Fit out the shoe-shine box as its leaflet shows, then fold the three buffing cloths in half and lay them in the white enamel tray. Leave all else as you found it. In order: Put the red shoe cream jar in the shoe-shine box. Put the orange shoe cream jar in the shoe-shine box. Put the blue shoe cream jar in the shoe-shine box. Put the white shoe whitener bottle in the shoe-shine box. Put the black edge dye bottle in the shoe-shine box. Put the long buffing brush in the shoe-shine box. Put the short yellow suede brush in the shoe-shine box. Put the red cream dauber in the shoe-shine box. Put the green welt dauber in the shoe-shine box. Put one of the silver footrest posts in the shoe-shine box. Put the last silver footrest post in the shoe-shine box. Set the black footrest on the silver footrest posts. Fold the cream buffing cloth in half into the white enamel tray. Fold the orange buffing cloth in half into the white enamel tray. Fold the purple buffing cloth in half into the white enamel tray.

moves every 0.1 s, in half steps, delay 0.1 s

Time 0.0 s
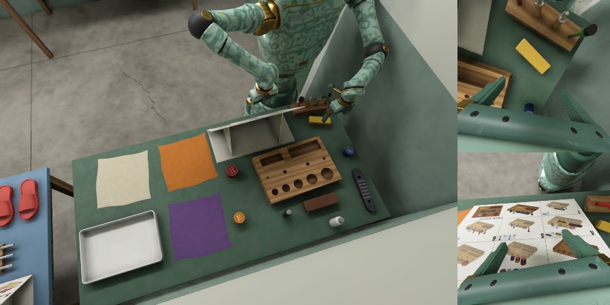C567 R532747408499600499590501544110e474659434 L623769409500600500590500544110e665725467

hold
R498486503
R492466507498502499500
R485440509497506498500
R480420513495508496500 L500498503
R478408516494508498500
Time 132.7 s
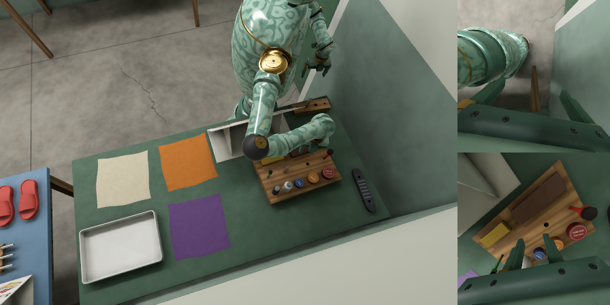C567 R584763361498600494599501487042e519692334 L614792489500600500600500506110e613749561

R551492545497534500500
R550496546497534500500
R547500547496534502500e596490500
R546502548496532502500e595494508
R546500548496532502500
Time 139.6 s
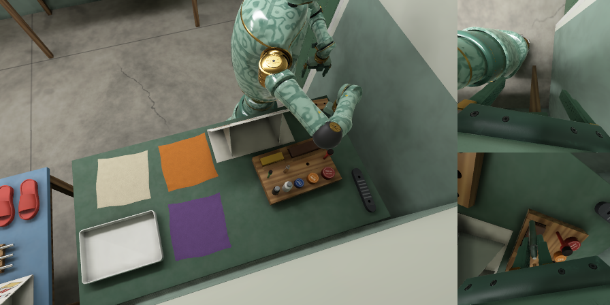C567 R609765388487597480583500445015e577688343 L614792489500600500600500506110e613749561

R465498458500466500500
R465498458499464502500
R466498459499464502500
R466500459500466500500
R469502456500466500500
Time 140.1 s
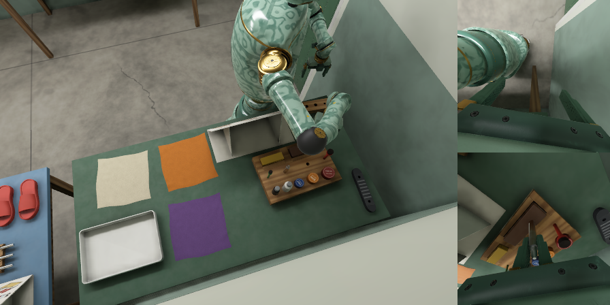C567 R600765377494597477597500474015e562686336 L614792489500600500600500506110e613749561

R472504451500466500500
R477506447500466500500
R480508447500464500500e419518493
R483514447500466500500e421526497
R486520449498468499500e430530502
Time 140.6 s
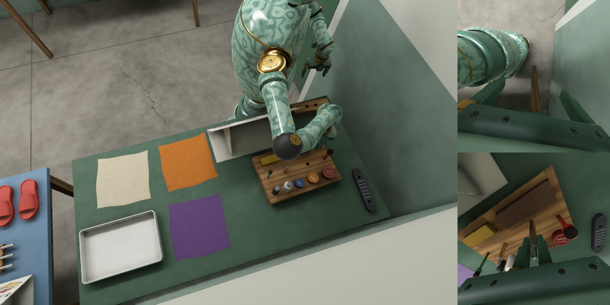C567 R593766364501597477600500505015e542687332 L614792489500600500600500506110e613749561

R495526458498478499500e458522503
R502528471500488500500
R504518488500494500500
hold
hold
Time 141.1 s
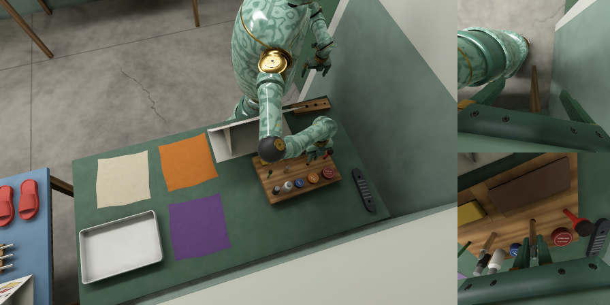C567 R592772354505597477597500523015e532692332 L614792489500600500600500506110e613749561

hold
hold
R501504498
R501508498497500500500
R500508497
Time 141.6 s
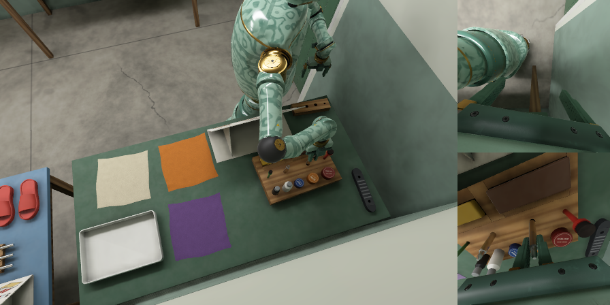C567 R593773354506597476597500523015e532692332 L614792489500600500600500506110e613749561

R500508497497500500500
hold
hold
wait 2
R502500501
R502502501
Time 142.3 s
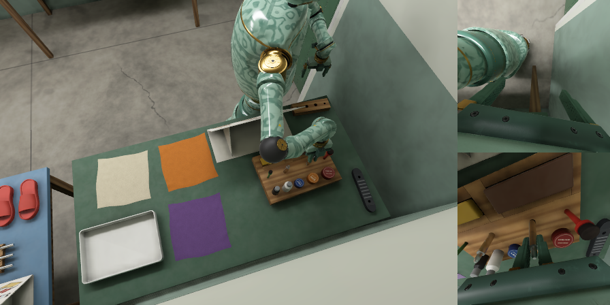C567 R593774354505597475597501523015e534692332 L614792489500600500600500506110e613749561

R502506501
R500508500
R500510500
R499510502
R499510502
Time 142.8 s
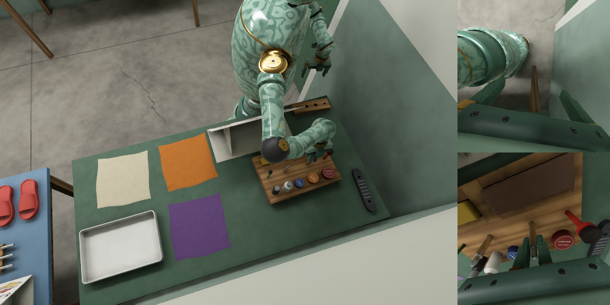C567 R593777354505597475597501523015e535693332 L614792489500600500600500506110e613749561

R500508500
R500508500
R500510500
R498510499
R500510500
